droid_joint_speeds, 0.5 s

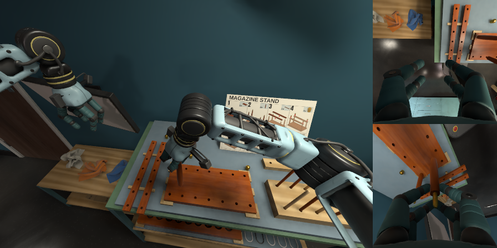R joints 78 12 -71 108 74 -94 -55, 390 83 1040, 15 26 -95, -83 55 2, 11, tips 19 -13 130, 19 13 130, -19 5 128, -19 -5 128. L joints 122 73 -101 101 -77 107 -60, 432 371 1126, 0 0 -100, 0 -100 0, 39, tips 19 27 131, 19 -27 131, -19 -27 131, -19 27 131. Torso joints 710. Base. Head 7 41. Camera 137 13 1418, 75 10 -66, 13 -99 0

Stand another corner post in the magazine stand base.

[-0.09, -0.13, -0.16, -0.09, -0.15, 0.12, 0.02, 1.00, 0.000, -0.002, 0.002, 0.000, -0.001, -0.002, 0.000, 0.000, 0.000, 0.000, 0.000, 0.000, 0.00, 0.00, 0.00, 0.00, 0.00, 0.00, 0.00, 0.65, 0.000, 0.000, 0.000, 0.000, 0.000, 0.000, 0.000, 0.000, 0.000, 0.000, 0.000, 0.000, 0.000, 0.000, 0.000, 0.000, 0.00, 0.00]
